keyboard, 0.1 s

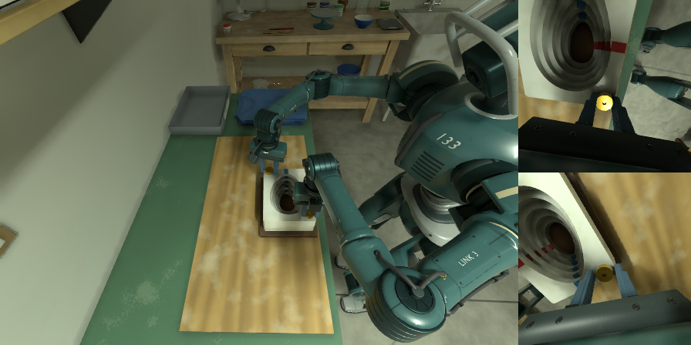R 9 635 550, 2 100 0, -95 2 31, 37. L 128 635 374, 0 100 0, 100 0 -9, 26. Base. Camera 749, -3 76 65, 100 4 0

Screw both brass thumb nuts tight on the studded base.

R> q12 L> e12 x6
